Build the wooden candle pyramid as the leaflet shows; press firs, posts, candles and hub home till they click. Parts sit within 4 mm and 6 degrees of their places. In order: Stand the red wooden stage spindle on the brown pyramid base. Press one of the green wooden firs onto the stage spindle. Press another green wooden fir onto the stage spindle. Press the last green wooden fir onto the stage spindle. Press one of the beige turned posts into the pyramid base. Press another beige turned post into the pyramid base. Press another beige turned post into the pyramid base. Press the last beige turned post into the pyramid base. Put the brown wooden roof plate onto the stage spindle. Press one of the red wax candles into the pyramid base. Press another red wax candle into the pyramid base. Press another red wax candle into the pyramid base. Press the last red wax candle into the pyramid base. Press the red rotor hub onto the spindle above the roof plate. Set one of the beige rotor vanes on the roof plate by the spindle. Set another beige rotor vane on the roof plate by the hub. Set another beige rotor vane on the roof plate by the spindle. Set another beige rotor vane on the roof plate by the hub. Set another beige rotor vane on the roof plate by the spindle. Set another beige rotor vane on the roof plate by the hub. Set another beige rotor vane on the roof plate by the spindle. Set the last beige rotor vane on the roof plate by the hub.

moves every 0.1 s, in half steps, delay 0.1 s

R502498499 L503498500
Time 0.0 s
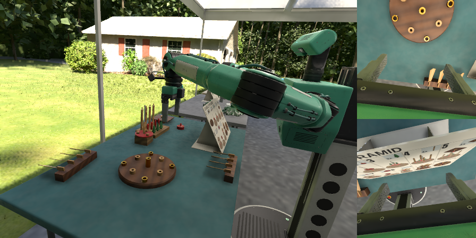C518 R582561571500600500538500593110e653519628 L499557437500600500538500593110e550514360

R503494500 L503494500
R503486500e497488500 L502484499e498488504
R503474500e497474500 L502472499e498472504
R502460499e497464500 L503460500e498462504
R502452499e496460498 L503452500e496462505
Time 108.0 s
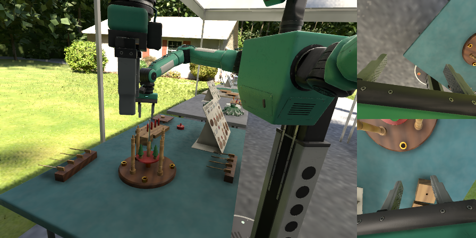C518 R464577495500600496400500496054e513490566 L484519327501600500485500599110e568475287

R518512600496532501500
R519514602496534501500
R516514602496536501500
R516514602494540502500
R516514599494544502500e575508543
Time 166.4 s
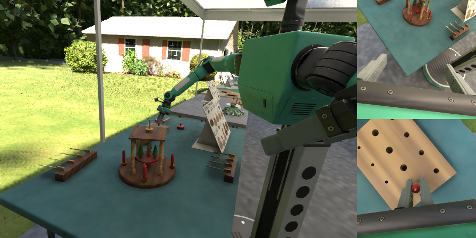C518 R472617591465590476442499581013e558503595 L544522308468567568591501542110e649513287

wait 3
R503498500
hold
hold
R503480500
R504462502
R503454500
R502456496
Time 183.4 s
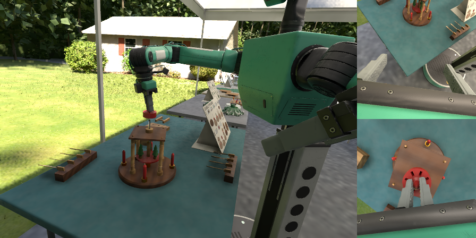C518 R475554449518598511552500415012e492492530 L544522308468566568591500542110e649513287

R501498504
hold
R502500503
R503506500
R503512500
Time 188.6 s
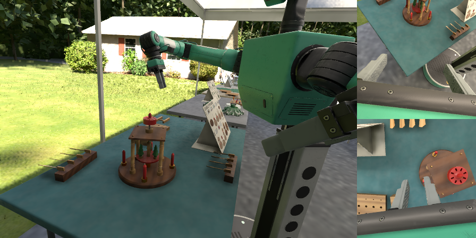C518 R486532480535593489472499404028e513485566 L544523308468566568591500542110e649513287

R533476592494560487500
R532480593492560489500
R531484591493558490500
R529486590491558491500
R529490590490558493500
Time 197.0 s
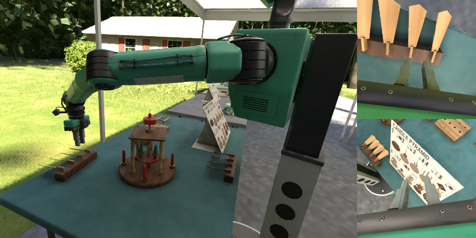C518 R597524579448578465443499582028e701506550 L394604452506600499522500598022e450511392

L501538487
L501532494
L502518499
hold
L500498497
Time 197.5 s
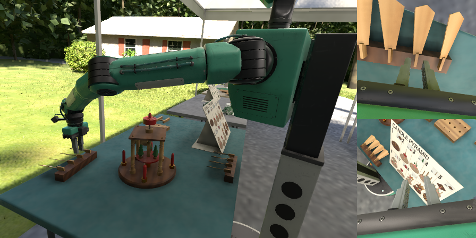C518 R597524579448578465443499582028e701506550 L394612450505600498523501597022e450515392

hold
hold
hold
L506484518
L512468538503500500500
L514460551
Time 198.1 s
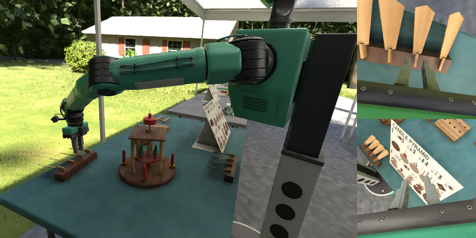C518 R597524579448578465443499582028e701506550 L394611452505600498523501597022e450515393

L516466553
L512490541
L506516523
L504534509e508522531
L503536500e507522524
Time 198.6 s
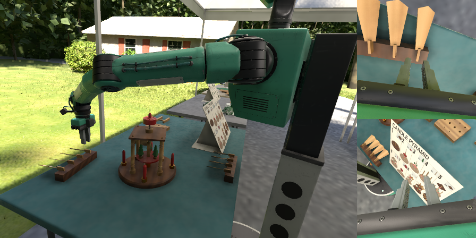C518 R598524579448578465443499582028e701506550 L397607463505600499523500597022e451514400

L503522498
hold
L500498497
hold
hold
hold
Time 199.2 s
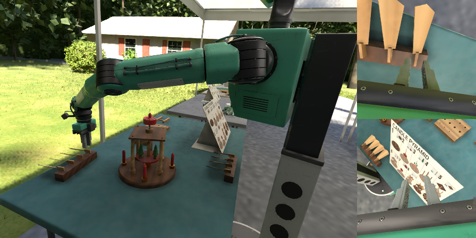C518 R598524579448578465443499582028e701506550 L398612464505600499523500597022e452516402

L500516497502500499500
L501532494502500496500
L502534496
L502526499
L503514498
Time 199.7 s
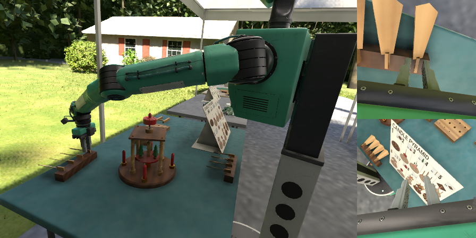C518 R597524579448578465443499582028e701506550 L398619464507600500523499597022e453521405

hold
hold
L500498497501500502478
hold
hold
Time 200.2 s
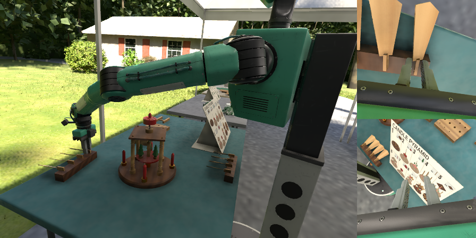C518 R597524579448578465443499582028e701506550 L398620464506600500523499597007e453522405

hold
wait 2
L500496497500500503500
L500494497500500507500
L500494497501500509500
L503490498502500506500
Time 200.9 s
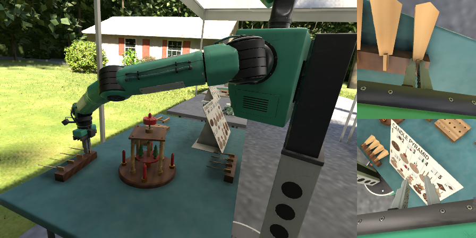C518 R597524579448578465443499582028e701506550 L398619464504600500523499597005e453521403

L503480498501500504500
L502468496500500503500
L503458498500502500500e493470490
L508450497500508500500e491466487
L525444490500526500500e490458465
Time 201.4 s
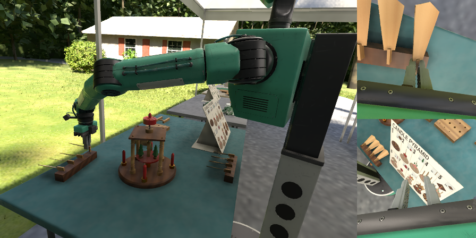C518 R597524579448578465443499582028e701506550 L398613464500600500524500597005e451515399

L541436485500546500500e490452451
L552430480500558500500e491452445
L559432480499564498500e496452446
L562432480499566498500
L560432481499566498500
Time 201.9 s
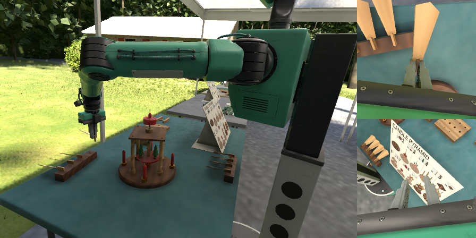C518 R597524579448578465443499582028e701506550 L409596460499600500562500579005e449502384

L563432482499566498500
L565434481499566498500
L565434481499566498500e507468458
L565434481499566498500e508468463
L565436481499566498500e509470464
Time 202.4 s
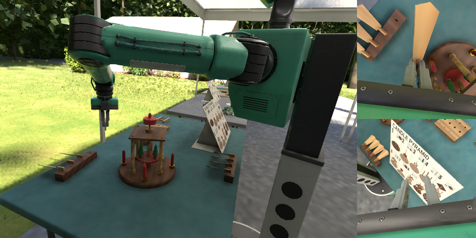C518 R597524579448578465443499582028e701506550 L426578456500600500596500529005e450492370

L565438481499566498500e510470466
L565440481499566498500
L565442481499566498500
L563444482500566497500
L562448483502564499500
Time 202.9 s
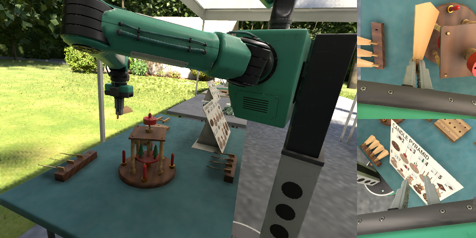C518 R597524579448578465443499582028e701506550 L443561451500600500595500467005e453485361

L562454483500566500500e508478484
L560458484500566500500
L556464485499564498500
L553472484499564498500
L550478487500566500500
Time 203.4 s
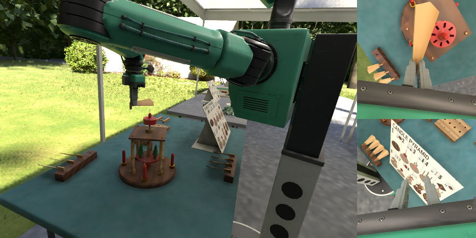C518 R597524579448578465443499582028e701506550 L459550447500600500559500419005e455481355

L545484487500566500500e502492496
L541490488500564500500
L539496489500564500500
L536502489499566498500
L532506490499564498500
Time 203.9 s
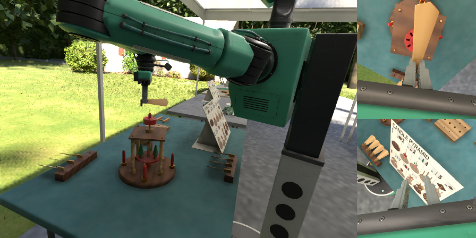C518 R597524579448578465443499582028e701505550 L471546445500600500500500400005e456480353

L530510491500564500500e500500503
L529514492500564500500e498502504
L524518493500560500500e497506502
L521522492502554499500
L513530494502536499500
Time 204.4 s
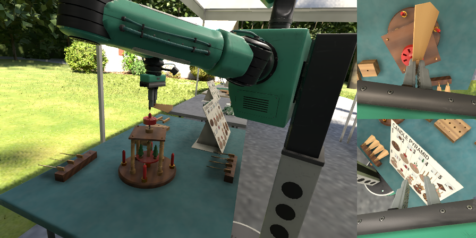C518 R597524579448578465443499582028e701506550 L479549443500600499444499417005e456481354

L507534495500514500500
L500522497500504500500
L500508497
hold
hold
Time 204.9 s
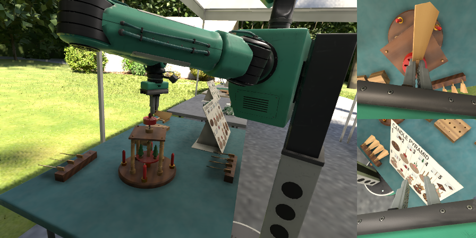C518 R597524579448578465443499582028e701506550 L481556442501600499430500428005e455485354

L507504493501498502500
L509510489
L507512490
L504512492
L502512496
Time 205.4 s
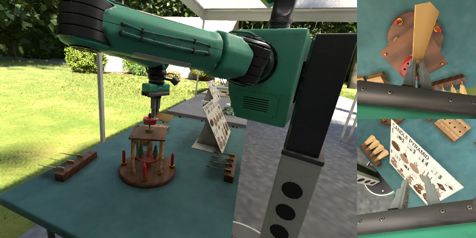C518 R597524579448578465443499582028e701506550 L482558441500600500431500428005e455486353

L500512497
hold
hold
hold
hold
L502504499
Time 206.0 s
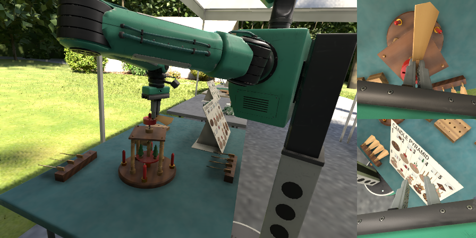C518 R597524579448578465443499582028e701506550 L482560441500600500431500428005e455487353

L500510497
L500510497501500502500
L500508497
L500506497
L500502497
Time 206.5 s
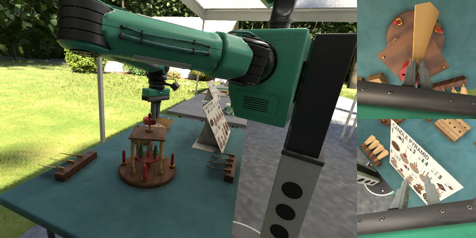C518 R597524579448578465443499582028e701506550 L482562441499600500431500428005e455488354

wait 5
L498500497
hold
L500500497
hold
L502500499500500500510
L500500497500500500508
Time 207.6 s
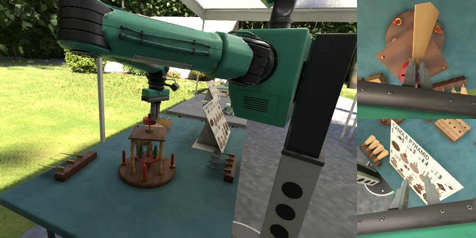C518 R597524579448578465443499582028e701506550 L482562441499600500431500428005e455488354

L500500497
hold
L500496497
L500476497
L500458497500498500509e504476495
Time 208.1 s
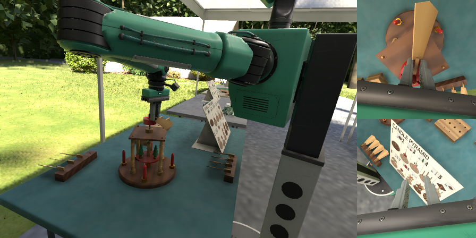C518 R597524579448578465443499582028e701506550 L482562441499600500431500428013e455488354

L499452498502486499500
L493456500502470499500
L486468500500454500500
L480480500500442500500
L476484500501436502500
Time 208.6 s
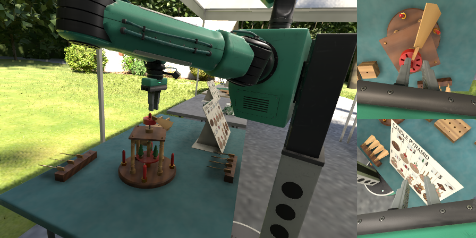C518 R598524579448578465443499582028e701506550 L480551441499600500452500412022e456483352

L471488501500434503500e500490497
L467494502500436500500e501490502
L461500503500436500500
L452508502500438503500
L445516502500438503500
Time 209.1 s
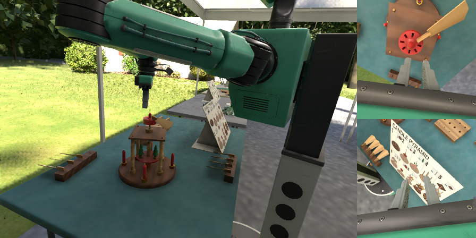C518 R597524579448578465443499582028e701506550 L470550442498600500512500401022e457482351

L441524503501436502500
L435530505501436502500e495508511
L432536504498436501500e493506517
L432538504498436501500e492510516
L432542504501436502500e491518519
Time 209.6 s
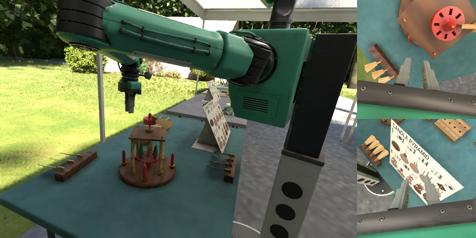C518 R597524579448578465443499582028e701506550 L453558444498600497566499425022e456485353

L432542504501436502500e491518521
L432544504500436503500e490516527
L435546505498436501500e489518530
L437546505500436500500e490516531
L437546505501436502500
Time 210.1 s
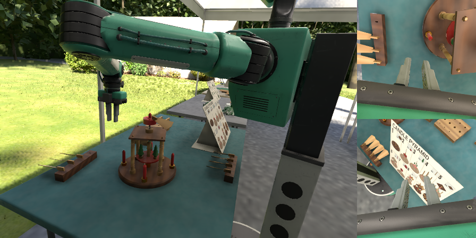C518 R597524579448578465443499582028e701505550 L434571446500600496597499477022e453489359

L439544504500436503500
L441544503498436501500
L442544505500438500500
L442544505501438502500e490524541
L442546505500436500500e495520541
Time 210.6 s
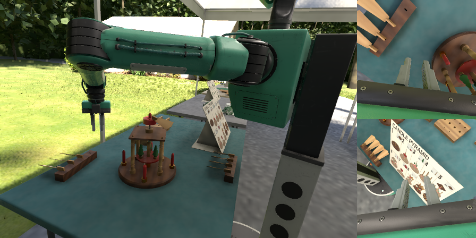C518 R597524579448578465443499582028e701506550 L417584447503600495593499537022e451495368

L443546503500436500500
L446546504500436500500
L446546507500436500500
L447546506501438502500
L449548504501440502500
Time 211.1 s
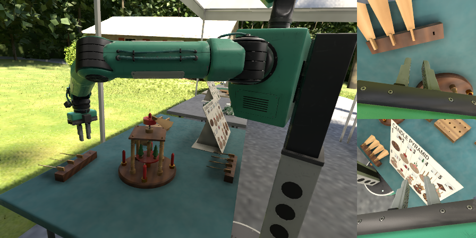C518 R597524579448578465443499582028e701506550 L402597449506600497555499583022e449504380

L460550502500448500500e504536551
L471550501500462500500
L486544500500480503500
L499538498
L503522498
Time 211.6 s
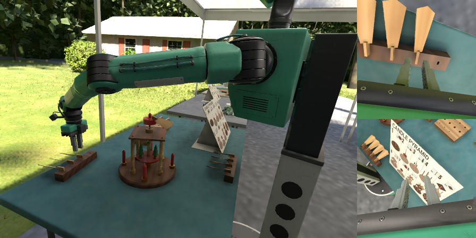C518 R597524579448578465443499582028e701506550 L394610450506600499522500598022e450513391

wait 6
L502498499
hold
hold
L503516500502500499500
L503532500503500498500
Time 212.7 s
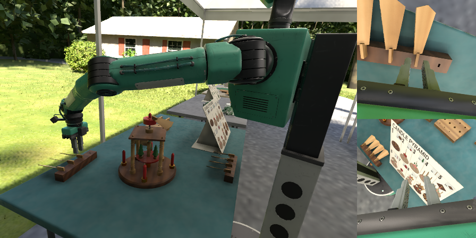C518 R597524579448578465443499582028e701506550 L394612450506600499523500597022e450515392

L504534499
L503526498
L503514498
hold
hold
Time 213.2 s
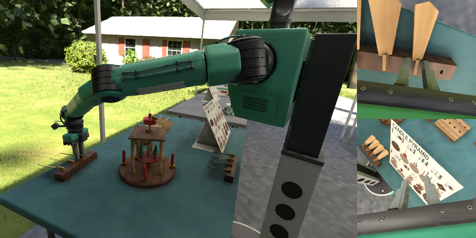C518 R597524579448578465443499582028e701506550 L395620450507600500523498597022e452521394

L502498499500500500478
hold
hold
hold
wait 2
L502496499501500504500
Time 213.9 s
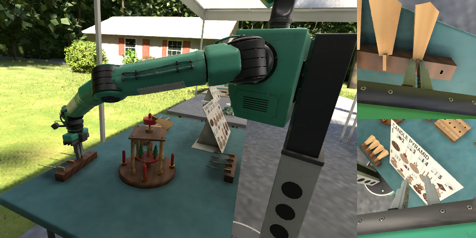C518 R597524579448578465443499582028e701506550 L395620450507600500523499597005e452521394

L502494499500500507500
L500494497501500509500
L500492497503500508500
L502480496501500504500
L503466498500500503500e494472492
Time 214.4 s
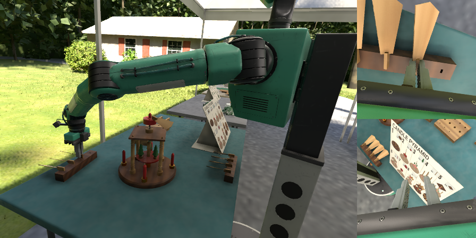C518 R597524579448578465443499582028e701506550 L395618450501600501523499597005e451518391

L503458498498504501500
L508452497500510500500
L523448498502526499500
L538444495500546500500
L550442494499558498500
